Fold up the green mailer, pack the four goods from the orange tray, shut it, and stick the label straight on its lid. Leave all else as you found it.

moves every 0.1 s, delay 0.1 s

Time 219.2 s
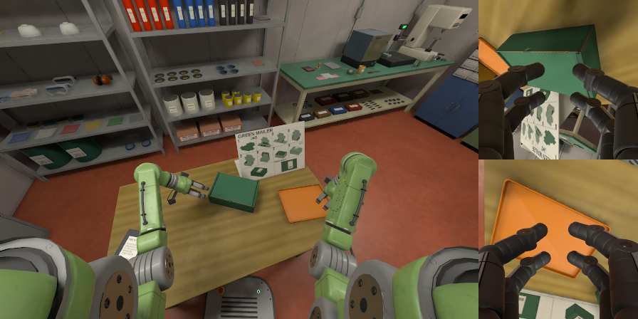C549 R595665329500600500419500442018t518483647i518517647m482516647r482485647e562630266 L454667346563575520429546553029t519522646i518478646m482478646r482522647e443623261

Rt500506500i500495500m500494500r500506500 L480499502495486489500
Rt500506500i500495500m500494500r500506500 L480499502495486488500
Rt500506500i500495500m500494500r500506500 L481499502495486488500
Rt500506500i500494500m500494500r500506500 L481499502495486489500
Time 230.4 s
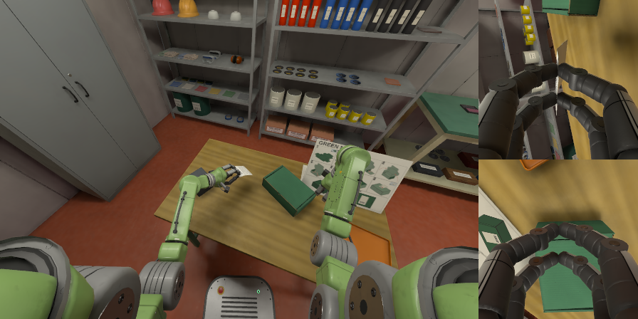C549 R596665338500600499419500441000t518495646i518508646m482506646r482493646e564628273 L500665368569545557465589471000t519505645i518494646m482493646r482504646e451629255

R499499503 L546500492501501498500
R499499503i500496499 L545500491501501498500
R499499503 L545500491501501498500
R500499503i500496498 L545500491502502499500
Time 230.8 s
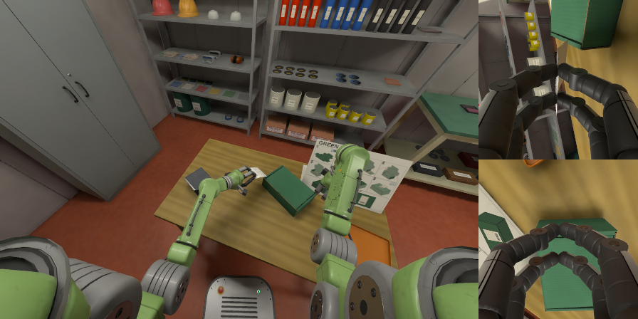C549 R595665340500600499419500441000t518495646i518508647m482506646r482493646e565628274 L519665365570543557467590473000t519505645i518494646m482493646r482504646e454629255

R500499503 L545500492
R500499503 L545500491501501498500
R499499503500499500500 L545500491501501498500
R499499503 L545501491501501498500
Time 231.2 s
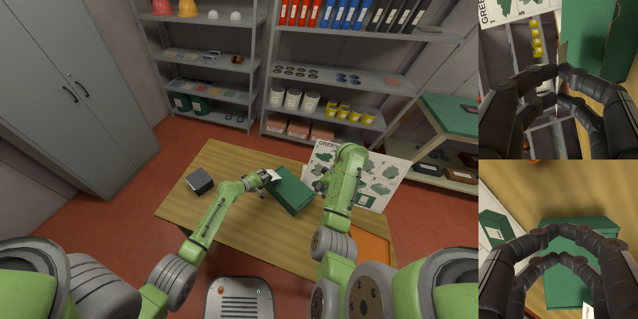C549 R596665342500600499420500440000t518495646i518508646m482506646r482493646e565628276 L538665362572541556468591475000t519505645i518494646m482493646r482504646e458629258

R499499503 L545500491501501498500
R500499503 L544500491501501498500
R499499503 L540500492501502499500
R499499502 L531500493
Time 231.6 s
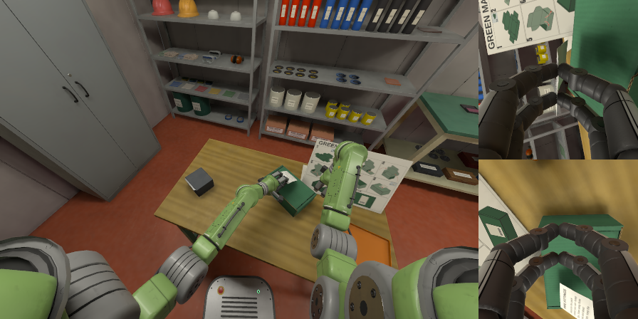C549 R596665343500600499420500440000t518495646i518508646m482506646r482493646e565627277 L557666358574538556470592477000t519505645i518494646m482493646r482504646e465628263

R499499501 L519499495501501499500
L507499497
Re498486495 Le504482504
Re498486495 L498498499500500500500
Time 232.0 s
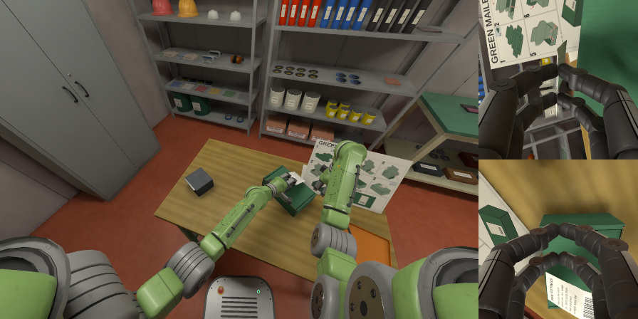C549 R596665344500600499420500440000t518495646i518508646m482506646r482493646e565627278 L562666357574537555470593478000t519505645i518494646m482493646r482504646e468625264

Re498486495
Re498486495
Re498486495
Re498486495
Re498486495
R498498499i500497499 L497499499
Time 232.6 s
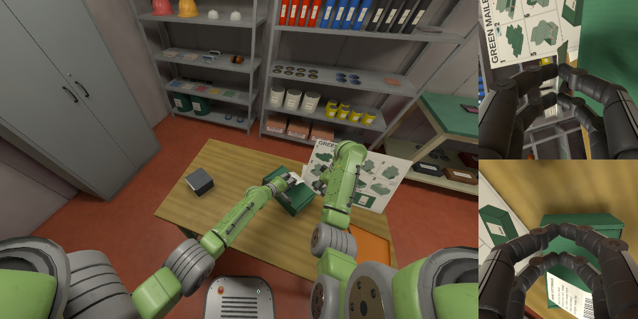C549 R596665344500600499420500440000t518495646i518508646m482506646r482493646e565627278 L562666358574538555470593477000t519505645i518494646m482493646r482504646e468623265

Re497485495
Re498486495
Re498486495
Re498486495
hold
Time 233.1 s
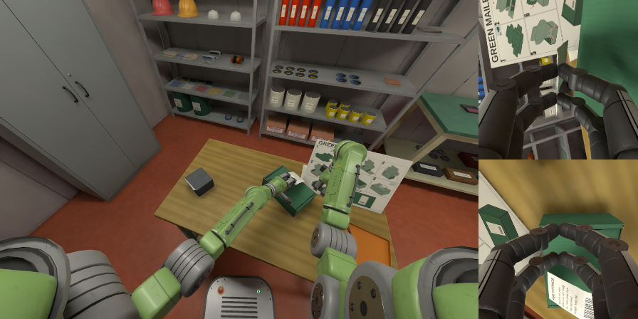C549 R595665344500600499420500440000t518495646i518508646m482506646r482493646e565627278 L562666358574538555470593477000t519505645i518494646m482493646r482504646e468623264

hold
R494501504 L498503499
R489504511 L497506498
R483508520501500500500e496501513 L497511497
R479511525e495500516 L497513497
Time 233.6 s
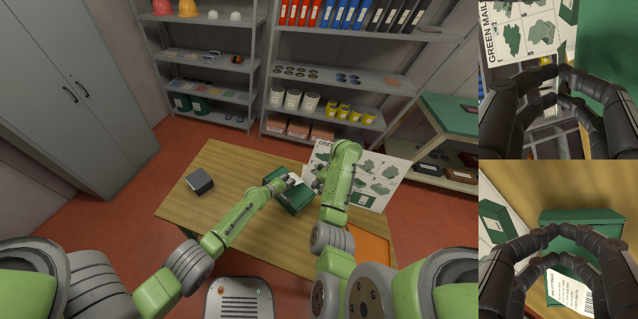C549 R592667349500600500420500440000t518495646i518508646m482506646r482493646e565627281 L561668357574538555470593477000t519505645i518494646m482493646r482504646e468625264

R477512527e495500517 L497515497499500501500
R477512528 L496513497499500502500
R477512528 L496513496497500505500i500513494
R478511526501501500500 L496513496494500507500
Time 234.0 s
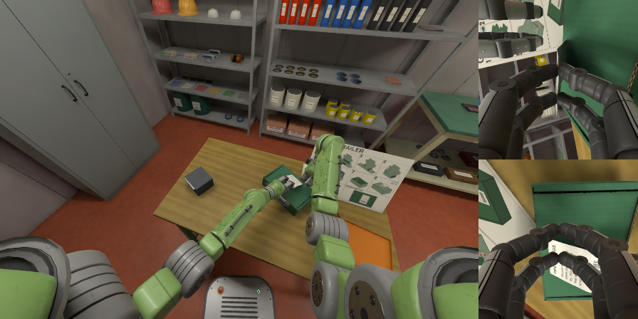C549 R583671361500600499420500440000t518495646i518508646m482506646r482493646e562625288 L560673356573541555467591475000t519505645i518494646m482493646r482504646e468624264

R482510521r500504499 L498510497493500508500
R487507515 L498507498494500508500
R493503507 L498503499
L498501499499500502500
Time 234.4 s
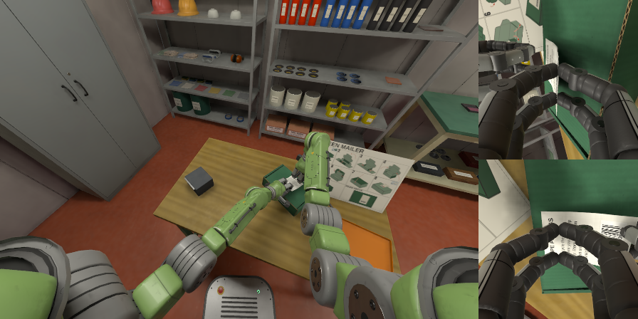C549 R577674368500600500420500441000t518495646i518508646m482506646r482494646e561624293 L559677355568552551458585468000t519505645i518494646m482493646r482504646e470619266

R499499499
hold
R499500499
R498504499
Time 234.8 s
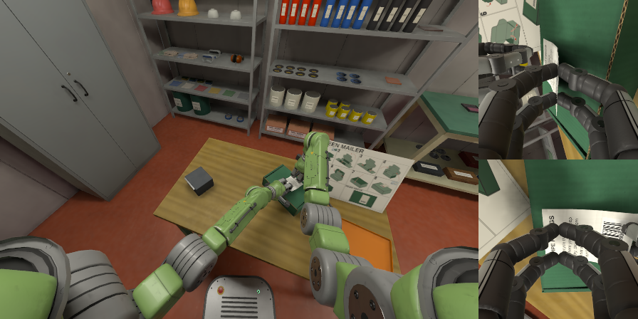C549 R577674368500600500420500441000t518495646i518508646m482507646r482494646e561624293 L559677356568553551458585468000t519505645i518494646m482493646r482504646e470619267

R497509500 L499499499
R497514501500499500500
R497517502
R497515500
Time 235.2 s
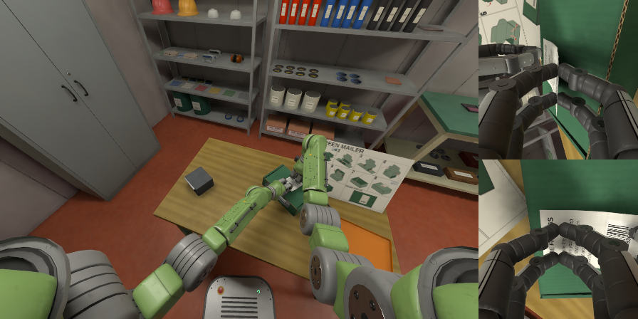C549 R577680369500600500420500440000t518495646i518508646m482507646r482494646e560626293 L559677355568553551458585468000t519505645i518494646m482493646r482504646e470619267

R498511499
R500506499
R499506498t500508496i500488494m500487494r500512494
Rt500520488i500470481m500469480r500530481
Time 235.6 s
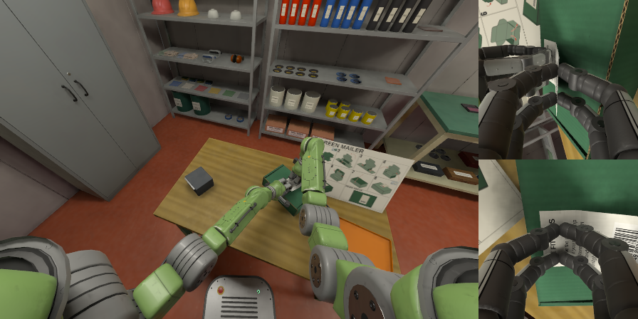C549 R577682370500600501420500440000t518496646i518508646m482506646r482494646e560626294 L560677356568553551458585468000t519505645i518494646m482493646r482505646e470619267

Rt500531478i500457465m500456464r500543464
Rt500531477i500456464m500456462r500544463
Rm500456463
Lt500494498i500510496m500511495r500489495
Rt500531478 Lt500498499i500503498m500504498r500496498
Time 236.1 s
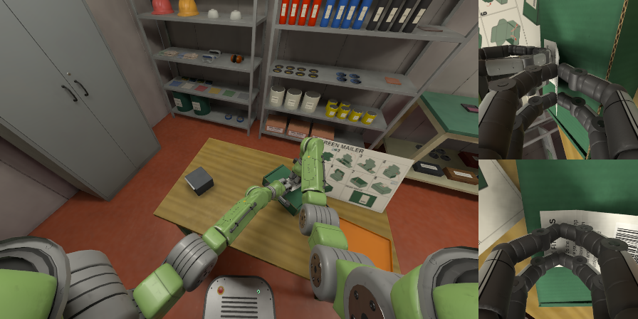C549 R577683370500600501420501440000t518498644i518507645m482505645r482496645e560626294 L559677356568553551458585468000t519505645i518493646m482493646r482505646e470619267

Rm500456463 Lt500501500i500499500m500499500r500501500
Lt500502500i500499500m500499500r500501500
Ri500456464m500455463r500544463 Lt500502500i500498500m500498500r500502500
Lt500503500i500498500m500498500r500502500
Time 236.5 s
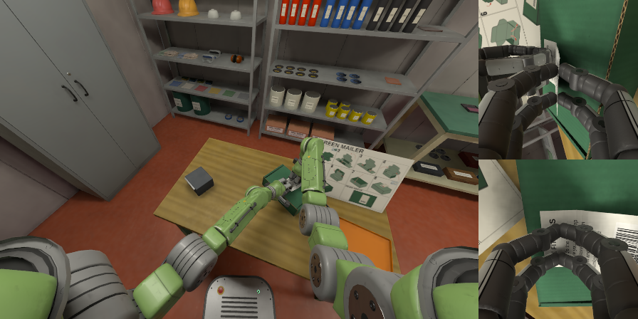C549 R577683370500600501420501440000t518498644i518507645m482505645r482496645e560626294 L559677356568553551458585468000t519507645i518492646m482492646r482506646e470619267

Lt500506500i500494500m500494500r500508500
Lt500512500i500491500m500491500r500513500
Lt500513501r500514500
Lt499511501i500494501r500512500
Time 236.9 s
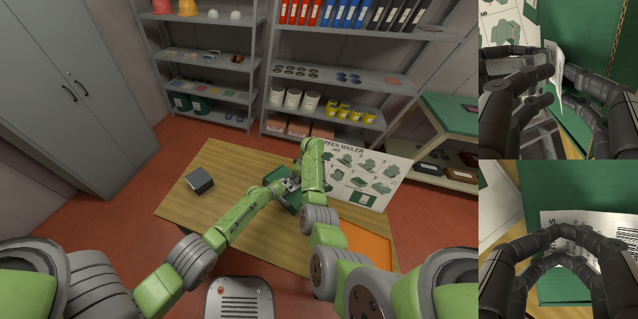C549 R576682370500600501420501440000t518498644i518507645m482505645r482496645e560626294 L559677356568553551458585468015t519516646i518486646m482485646r482515646e470619267

hold
L497499498500500499500i500501500m500501500r500501499
L493500496501500498500t500493498i500508497m500508498r500489497
L487501491502500497500t500487497i500514495m500514496r500482495
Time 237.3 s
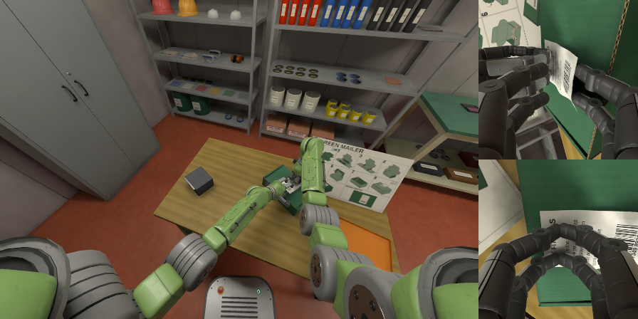C549 R576682370500600501420500440000t518498644i518507645m482505645r482496645e560626294 L559677356569552551458585469026t518524647i518483646m482483646r482523647e469620266

L481502485503500496500t501486495i500515494m500515494r500482494
L475500480503500496500t501491497i500509497m500509496r500488496
L471500477503500497500t500495499i500504500m500503500r500494499
Rr500545463 L470500477503499497500t500501502i500494503m500494503r500501501
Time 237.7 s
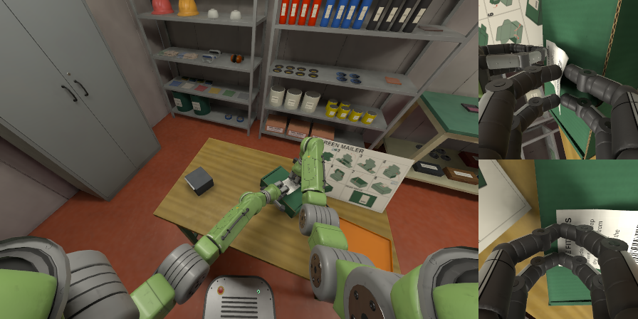C549 R576682370500600501420500440000t518498645i518507645m482504645r482495645e560626294 L552677350571547553463588472000t519511643i518497641m482496641r482508643e461625257

L474505479502499497500t500508503i500485505m500486505r500511503
L482517485501500498500
L491530493501500499500
L499536499501500499500
